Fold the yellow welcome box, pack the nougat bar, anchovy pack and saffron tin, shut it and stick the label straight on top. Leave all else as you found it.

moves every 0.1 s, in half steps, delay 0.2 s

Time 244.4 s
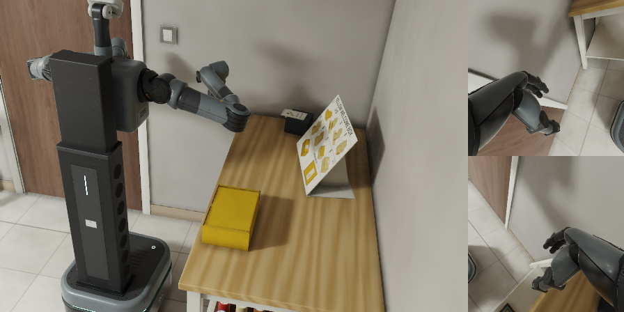C532 R482744739504597476483524596070t517504624i527589625m506590625r484590621e511703640 L384741770484597482435476428067t517495624i527412625m506412625r484411621e291708736

B501500515
R503500498500502500500 L503500500 B501500509
hold
hold
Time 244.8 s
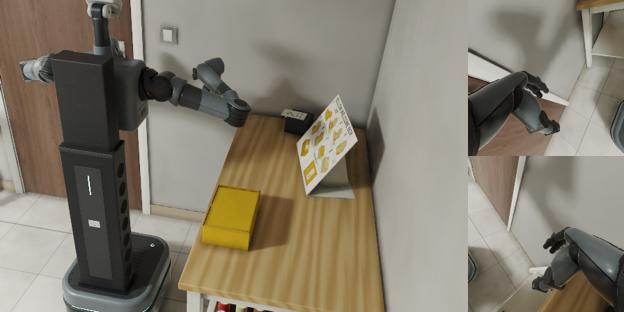C532 R479744743505597476480524595070t517504624i527589625m506590625r484590621e511703647 L379741771485597482437476426067t517495624i527412625m506412625r484411621e287708732

hold
R520498502511516494500t500505500i500496500m500495500r500495500
R541494506520532487500t500511500i499490500m500489500r501490500
R553494509526544485500t500512500i499489500m500488500r501489500
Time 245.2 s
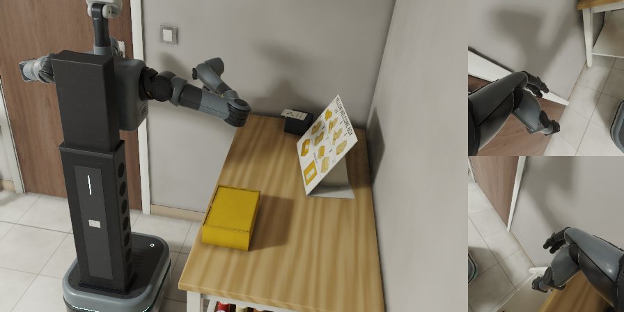C532 R480744744505598479485522597068t517504624i527589625m506589625r484589621e511703645 L380741771485597482437476426067t517495624i527412625m506412625r484411621e287708732

R558494513529550482500t500511500i499489500m500488500r501488500
R560494511531550481500t500508500i500495500m500495500r500495500
R558494513532550480500t500502500i500495500m500496500r500495500
R558496513532552480500t500502500
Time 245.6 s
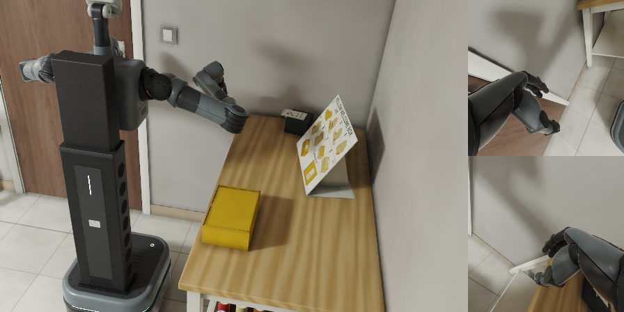C532 R493742747513599497522500598041t517518624i526576625m506575625r485575621e508708638 L380741771485597482437476426067t517495624i527412625m506412625r484411621e287708732

R558496513531552481500
R558496515530550479500t501507499i500495499m500497499
R558496518531550478500t500501500i500499500m500499500
R556498517532550480500e490534536
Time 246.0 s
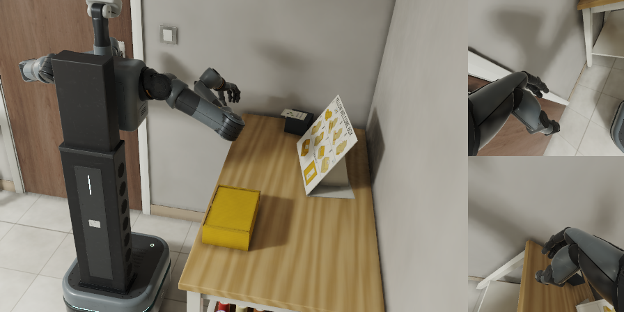C532 R508740751532594513558470576033t517522623i526571624m506572624r485573621e505715638 L380741771485597482437476426067t517495624i527412625m506412625r484411621e287708732

R556498517532552480500i500502500e491536543
R556498517531552481500t500499500m500501500e487540551
R558498518531550481500e485540558
R556498520531550481500e481536563
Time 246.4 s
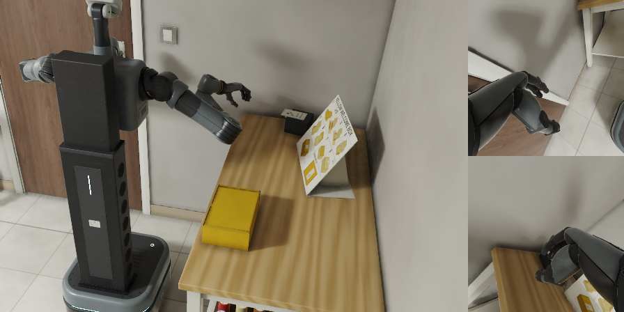C532 R522739755551584518575446538036t517520624i526573624m506573625r485573621e502723647 L380741771485597482437476426067t517495624i527412625m506412625r484411621e287708732

R556498520531550481500e479534570
R557496521530550479500e478528576
R554498521528548481500e477522577
R546498517526540485500
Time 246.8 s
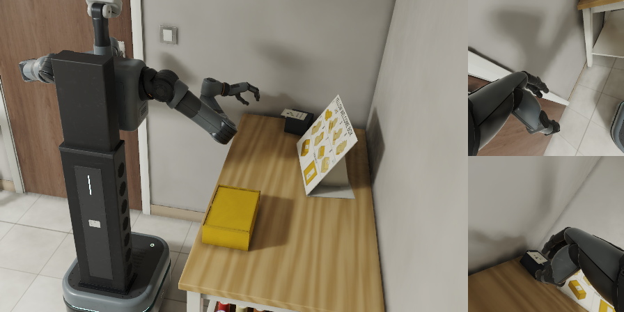C532 R534738758567573515574432500036t517520624i526573624m506573624r485573621e498731662 L380741771485597482437476426067t517495624i527412625m506412625r484411621e287708732

R533498512519528488500
R518498506509516493500
hold
R500500497
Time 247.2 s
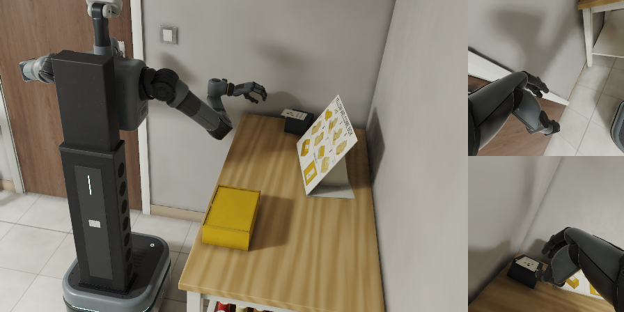C532 R542737761576564508564428474036t517520624i526573624m506573624r485573621e494733674 L380741771485597482437476426067t517495624i527412625m506412625r484411621e287708732

hold
R503502500
R519518505498500497500
R539536510497500492500
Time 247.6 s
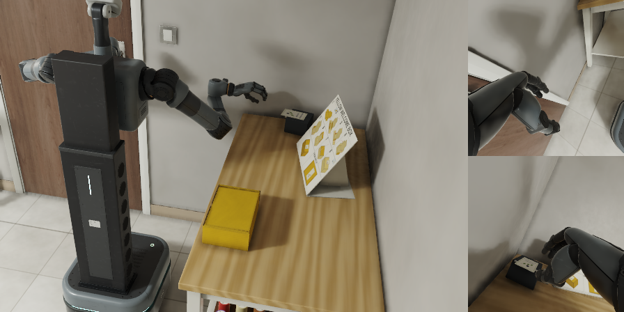C532 R543738761576564508564428474036t517520624i526573624m506573624r485573621e494733674 L380741771485597482437476426067t517495624i527412625m506412625r484411621e287708732

R553548512497500490500
R555550512496500488500
R554548511494498489500
R552542508495498491500
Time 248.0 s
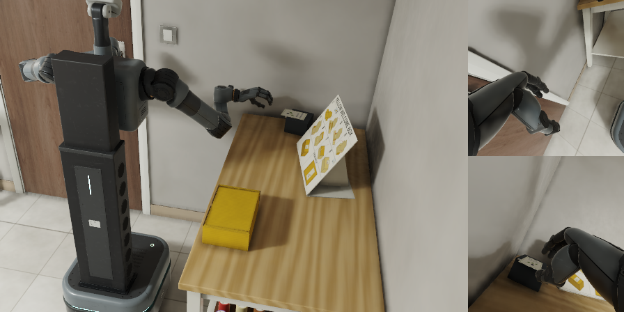C532 R553746763581559505558423475036t517520624i526573624m506573624r485573621e493733677 L380741771485597482437476426067t517495624i527412625m506412625r484411621e287708732

R548532503497500492500
R543518499499500496500
R538510496
R533506494
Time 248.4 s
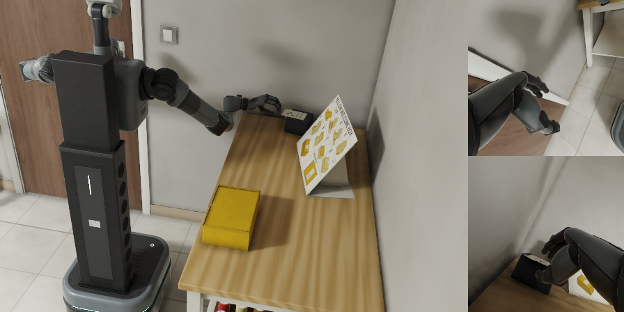C532 R564753764584554504554419477036t517520624i526573624m506573624r485573621e493732681 L380741771485597482437476426067t517495624i527412625m506412625r484411621e287708732

R533504494499498498500
R531504494
R519504495
hold
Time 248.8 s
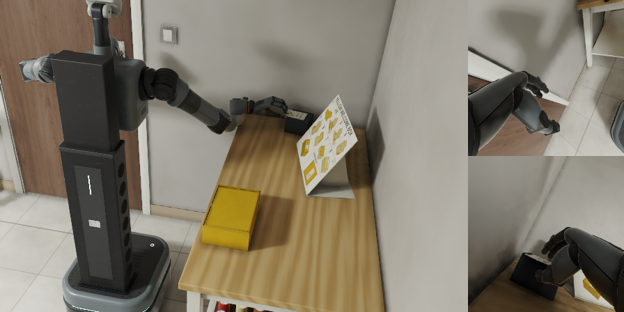C532 R571754762584554504553418478036t517520624i526573624m506573624r485573621e493731681 L380741771485597482437476426067t517495624i527412625m506412625r484411621e287708732

R500498500
hold
hold
hold
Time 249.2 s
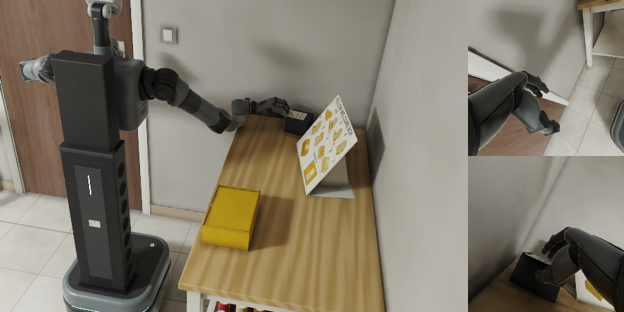C532 R572754762584554504553418478036t517520624i526573624m506573624r485573621e494730681 L380741771485597482437476426067t517495624i527412625m506412625r484411621e287708732

Rt500505500i500496500m500495500r500494500
hold
Rt500505500i500496500m500495500r501494500
Rt500504500i500496500m500495500r501494500
Rt500504500i500496500m500495500r501494500
Rt500504500i500496500m500495500r501494500
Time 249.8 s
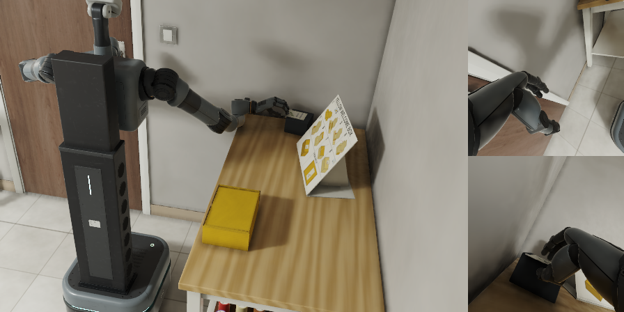C532 R572754762584554504553418478026t517525624i526569624m506568625r486567621e494730681 L380741771485597482437476426067t517495624i527412625m506412625r484411621e287708732

Rt500504500i500496500m500495500r501494500
Rt500504500i500496500m500495500r500499499
Rt500504500i500496500m500495500
Rt500505500i500496500m500495500r500500499
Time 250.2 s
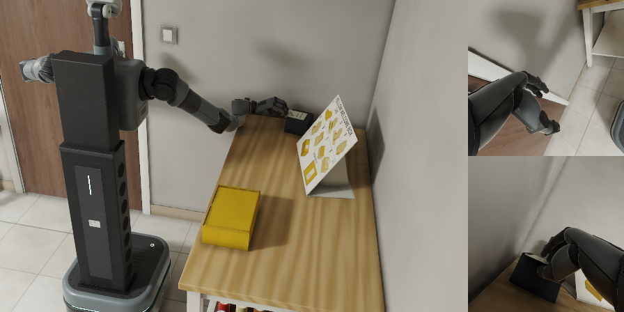C532 R572754762584554504553418478015t517531624i525563624m506561625r486561622e494730681 L380741771485597482437476426067t517495624i527412625m506412625r484411621e287708732

R500502500t500505500i500496500m500499500
Rt500505500i500495500
Rt500505500i500495500m500500499
Rt500501500i500495500
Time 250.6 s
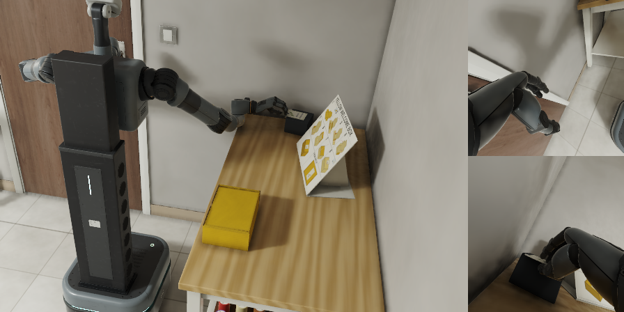C532 R572754762584554504553418478007t517536624i525558625m506560625r486561621e494730681 L379741771485597482437476426067t517495624i527412625m506412625r484411621e287708732

Rt500499500i500495500
Rt500503499i500499499m500498499
Rt501509497i500499498m500497499
Ri500498498r500499500
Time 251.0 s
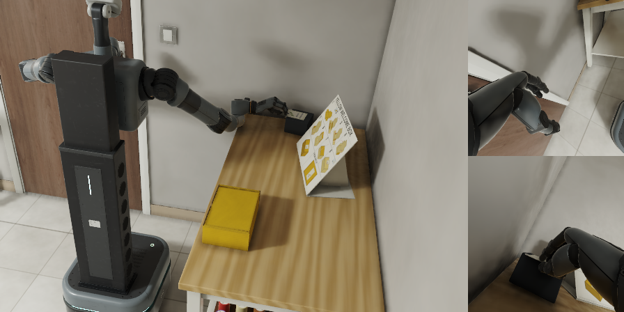C532 R572754762584554504553418478005t517536624i524554625m506560625r486561621e494730681 L379741771485597482437476426067t517495624i527412625m506412625r484411621e287708732

hold
Rt500505499
Rt500506498i500496499m500496499
Rt500507498r500498499
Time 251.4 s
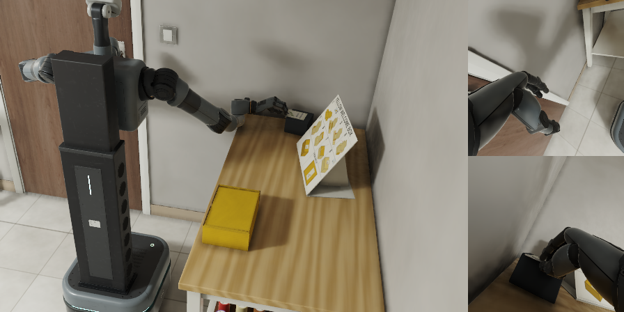C532 R572754762584553504553418478002t517540623i524555624m506560625r486561621e494730682 L379741771485597482437476426067t517495624i527412625m506412625r484411621e287708732

Rt501507498i500495499
R497494500500500500500
R490480503500500497500m500496498r500499500
R480464503498500494500t501507498e512490493
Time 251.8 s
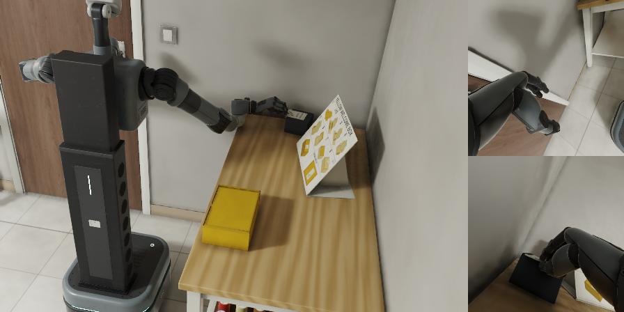C532 R572754762585553504553418478000t517541623i524555625m506559625r486560620e494730681 L380741771485597482437476426067t517495624i527412625m506412625r484411621e287708732

R467448506497500492500i500494498m500498499
R461440508498500494500t500504499i500496498m500499500
R462436510498500494500t500504498i500495498 L497500500
R455442510498500494500t501505498m500498500r500499500 L500500500
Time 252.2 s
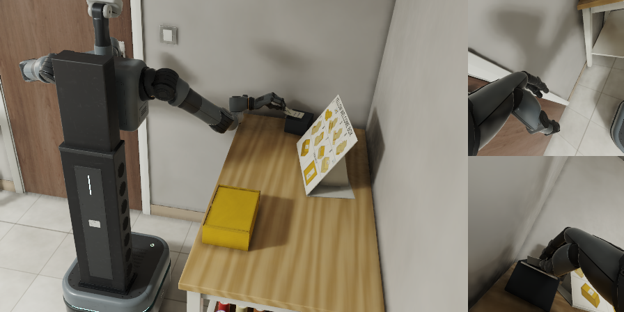C532 R566744763587550503549415480000t517542623i524554624m506558624r486560621e496729679 L379741771485597482437476426067t517495624i527412625m506412625r484411621e287708732

R437452511499500496500
R419464510500500497500 L502500499
R405478511500498497500 L500500500
R402490501496488498500e497510487
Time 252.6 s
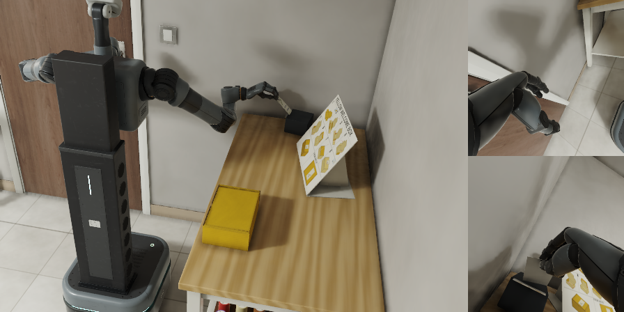C532 R552733766588547503547414481000t517542622i524554624m506557625r486559621e496729679 L380741771485597482437476426067t517495624i527412625m506412625r484411621e287708732

R406494485493474501500e514502450
R420496466490464500500e525494422
R433498456490460500500e529482408
R443500453490458500500
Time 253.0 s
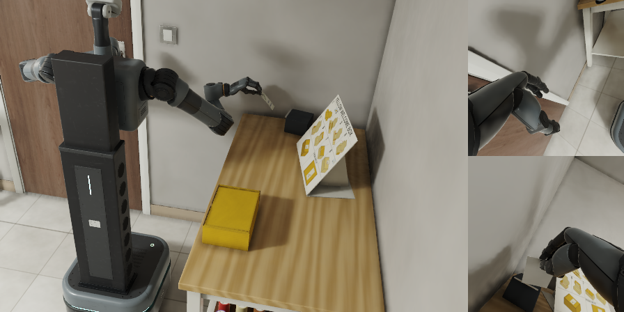C532 R534732765587547513549413491000t517542622i524554624m506557625r486559621e498730670 L380742771485597481437476426067t517495624i527412625m506412625r484411621e287708732

R447500455488456501500
R447498458488458501500
R447498458490458500500
R453498463490462500500e523426436
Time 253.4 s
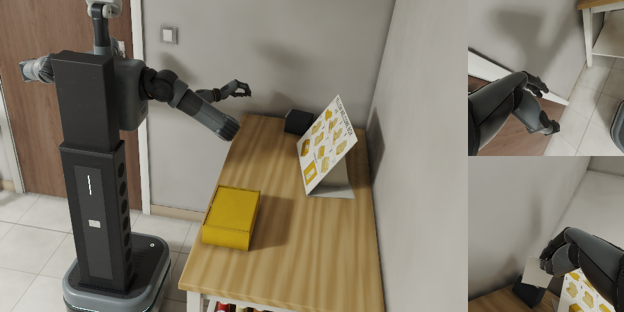C532 R520732756579550536548414514000t517542622i524554624m506557625r486559621e504721649 L380741771485597482437476426067t517495624i527412625m506412625r484411621e287708732

R464498470492472499500e518434455
R476500483494482499500t500504499m500499499e510456474
Rt500502500i500496499e504480489
hold
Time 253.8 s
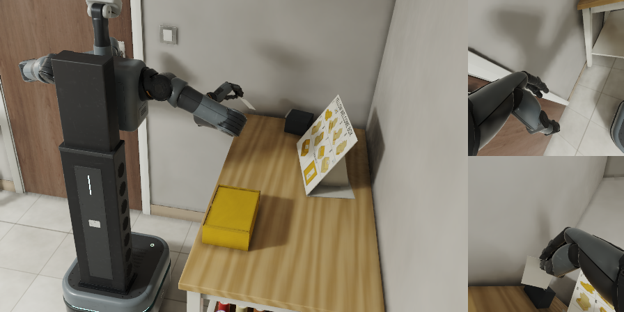C532 R511731749568553551542415531000t517542622i524554624m506557625r486559621e508707639 L380741771485597482437476426067t517495624i527412625m506412625r484411621e287708732

hold
R502500499t501504499
B496500500
B483500500
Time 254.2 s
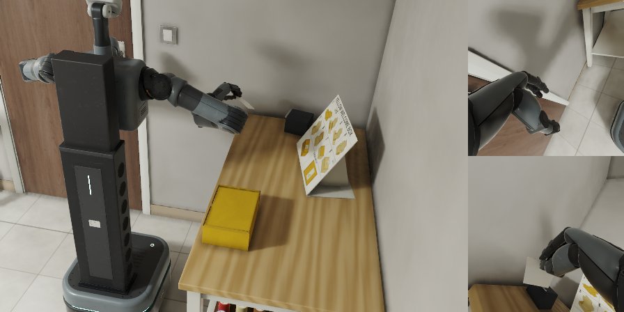C532 R510732749567553552542415533000t517541623i524553624m506557624r486559621e508707638 L380741771485597482437476426067t517495624i527412625m506412625r484411621e287708732

B468500501
B459500501
B460500501
B469500500
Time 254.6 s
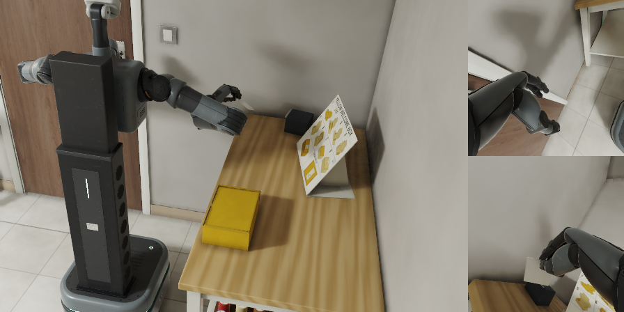C532 R509732741567553552542415533000t517541623i524553624m506558624r486559621e506707627 L378742762485597481438476426067t517495624i527412625m506412625r484411621e285708721

B485500500
B496500497
R502506509 B500500491
B499500482
